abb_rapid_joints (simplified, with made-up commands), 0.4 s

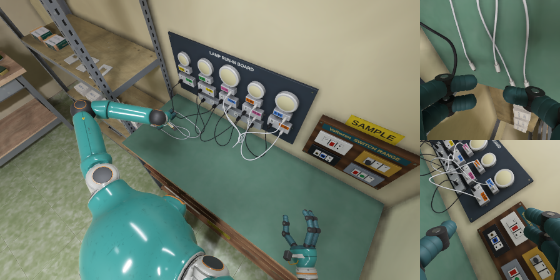R joints 50 130 -87 131 68 66 44, 380 -367 259, 80 60 7, 27 -45 85, 79, tips 0 -48 146, 12 47 147, -12 48 147. L joints 96 92 -83 126 57 -83 56, 493 399 131, 42 41 -81, -91 20 -37, 26, tips 0 22 130, 12 -21 131, -12 -21 130. Torso joints 435. Base. Camera 93 -286 1024, 40 39 -83, 61 -79 -7
T_ROB_R: MoveAbsJ [49.8,130.0,-86.8,131.1,67.9,65.5,44.0], v10, fine, tool0;
T_ROB_R: g_MoveTo 78.9;
T_ROB_R: Set_thumb [0.0,-48.4,145.8];
T_ROB_R: Set_index [11.5,47.5,146.8];
T_ROB_R: Set_middle [-11.5,47.8,146.5];
T_ROB_L: MoveAbsJ [95.7,91.6,-83.5,126.0,57.0,-82.7,56.3], v10, fine, tool0;
T_ROB_L: g_MoveTo 26.4;
T_ROB_L: Set_thumb [0.0,22.2,129.7];
T_ROB_L: Set_index [11.5,-21.1,130.7];
T_ROB_L: Set_middle [-11.5,-21.5,130.4];
Set_torso [435.0];
Set_base [0.0,0.0,0.0];

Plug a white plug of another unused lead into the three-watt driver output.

T_ROB_R: MoveAbsJ [49.9,130.3,-86.7,131.2,67.9,65.6,44.1], v10, fine, tool0;
T_ROB_R: g_MoveTo 79.5;
T_ROB_R: Set_thumb [0.0,-48.2,145.7];
T_ROB_R: Set_index [11.5,47.6,146.5];
T_ROB_R: Set_middle [-11.5,47.4,146.4];
T_ROB_L: MoveAbsJ [90.4,94.5,-87.1,117.9,56.6,-81.5,54.6], v300, fine, tool0;
T_ROB_L: g_MoveTo 26.2;
T_ROB_L: Set_thumb [0.0,21.6,129.7];
T_ROB_L: Set_index [11.5,-21.2,130.6];
T_ROB_L: Set_middle [-11.5,-21.7,130.7];
